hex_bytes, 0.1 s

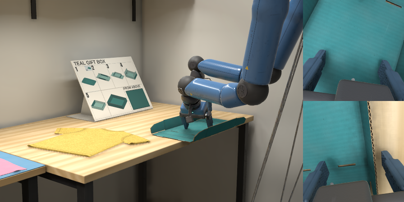R 209 378 1879, 5 100 -5, -78 8 62, 94. L 193 393 1720, 25 81 53, 90 0 -44, 94. Base. Camera 414, 0 17 99, 100 0 0

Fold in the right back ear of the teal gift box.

7608028117CA8057F6000800800800800800800000800800800
